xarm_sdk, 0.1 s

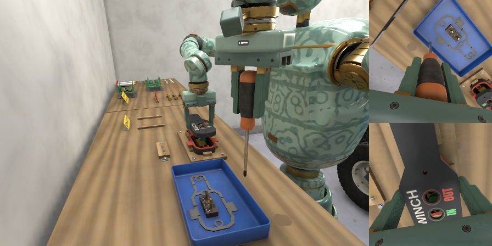R 431 -43 94, -1 0 -100, -100 -1 1, 78. L 445 338 263, -1 0 -100, 53 -85 0, 29. Base. Camera 619 662 375, -17 -92 -35, -98 20 -5
right.set_servo_cartesian([430.5, -42.9, 93.5, 179.5, -0.2, -89.4])
right.set_gripper_position(601)
left.set_servo_cartesian([445.2, 337.6, 263.2, -179.9, 0.4, 31.9])
left.set_gripper_position(224)
base.move(0.0, 0.0, 0.0)

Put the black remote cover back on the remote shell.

right.set_servo_cartesian([431.0, -43.6, 77.5, 179.7, 0.1, -89.4])
right.set_gripper_position(536)
left.set_servo_cartesian([444.9, 337.4, 263.6, -179.9, 0.4, 31.9])
left.set_gripper_position(0)
base.move(0.1, 0.1, 0.0)
